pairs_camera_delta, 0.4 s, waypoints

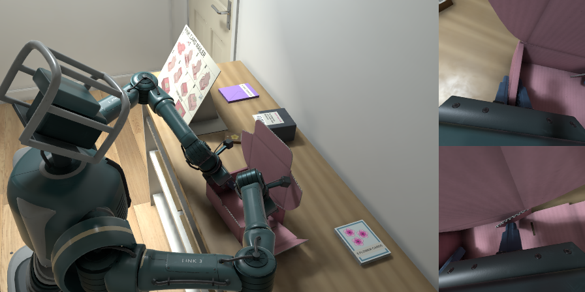R 147 195 1298, 32 48 81, 46 67 -58, 0. L 39 123 1406, 48 49 72, 46 56 -69, 14. Base. Camera 989, 4 -78 -62

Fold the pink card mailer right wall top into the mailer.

R: position x=-27 y=+4 z=-16 rotation rx=-0.1 ry=-3.4 rz=+2.7 grip=+15 | L: position x=+1 y=+5 z=+5 rotation rx=+0.5 ry=+0.3 rz=-0.6 grip=-1 | base forward=+0 left=+0 turn_left=+0.0
